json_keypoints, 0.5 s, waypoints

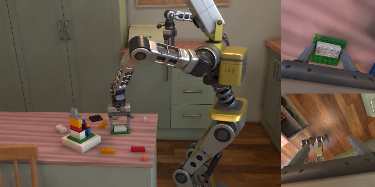R 388 -309 304, 0 0 -100, 0 -100 0, 110. L 411 340 25, 0 0 -100, 88 48 0, 72. Base. Camera -285 1506 725, 41 -84 -36, -90 -43 -3
{"right": {"points": [388.4, -309.1, 423.9, 388.5, -244.0, 303.9, 388.4, -374.0, 303.9]}, "left": {"points": [411.4, 339.9, 144.9, 451.9, 362.4, 24.9, 370.8, 318.2, 24.8]}, "base": [0.0, 0.0, 0.000]}

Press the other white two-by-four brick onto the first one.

{"right": {"points": [388.5, -309.0, 423.6, 388.6, -244.0, 303.6, 388.5, -374.0, 303.5]}, "left": {"points": [411.7, 339.2, 159.6, 451.8, 361.0, 39.5, 371.1, 317.9, 39.6]}, "base": [-0.2, 0.1, 0.000]}
